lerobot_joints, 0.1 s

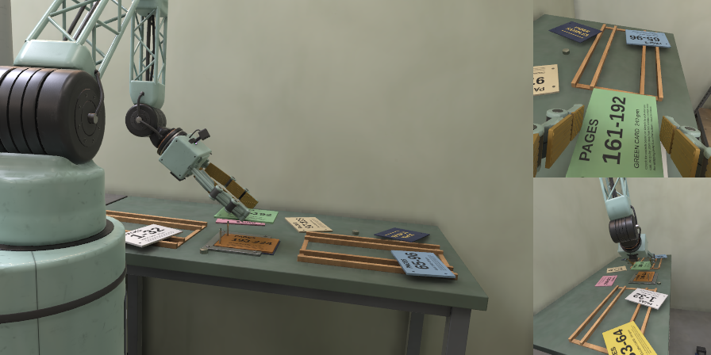R joints -54 43 142 92 -53 7, 512 209 101, 60 -53 -60, -66 -75 -1, 104. Torso joints 164. Base. Camera -47 -733 369, 54 82 -17, 84 -54 5
{"j1.pos": -54.2, "j2.pos": 42.9, "j3.pos": 142.2, "j4.pos": 91.6, "j5.pos": -52.7, "j6.pos": 6.9, "grip.pos": 59, "t1.pos": 163.8, "forward.pos": 0.0, "left.pos": 0.0, "turn_left.pos": 0.0}

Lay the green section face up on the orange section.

{"j1.pos": -53.8, "j2.pos": 44.1, "j3.pos": 141.7, "j4.pos": 93.7, "j5.pos": -52.8, "j6.pos": 7.1, "grip.pos": 53, "t1.pos": 163.7, "forward.pos": 0.1, "left.pos": -0.1, "turn_left.pos": 0.0}
